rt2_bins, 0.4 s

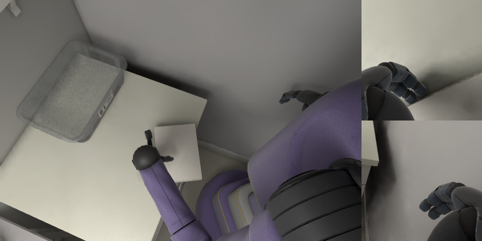R 284 -42 1061, -12 8 -99, 99 12 -11, 83, tips 17 -11 104, 26 92 107, 7 92 107. L 261 417 947, 5 -63 -77, 7 -77 64, 66, tips 17 1 105, 26 -81 107, 7 -81 107. Camera 72 423 1793, 36 -13 -92, -28 -96 2

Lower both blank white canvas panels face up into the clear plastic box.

0 128 128 128 128 128 128 0 128 128 128 128 128 128 128 128 128 112 135 154 104 125 182 52 128 128 128 128 128 128 128 128 128
